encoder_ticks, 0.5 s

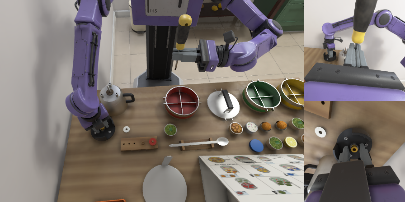R joints 112 1 -1 49 21 -74 -17, 662 -259 41, 0 0 -100, 59 -81 0, 30. L joints 62 47 126 102 132 55 -81, 505 21 298, -2 -100 -1, -100 2 0, 5. Torso joints 702. Base. Camera 896 -50 674, -50 -1 -87, -3 100 1
3317,2060,2040,2602,2287,1206,1855,30,2748,2585,3480,3210,3550,2678,1129,5,702,0,0,2048

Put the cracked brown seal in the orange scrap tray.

3586,2023,2013,2847,2341,1175,2001,30,2749,2587,3481,3212,3550,2678,1131,0,701,0,0,2048
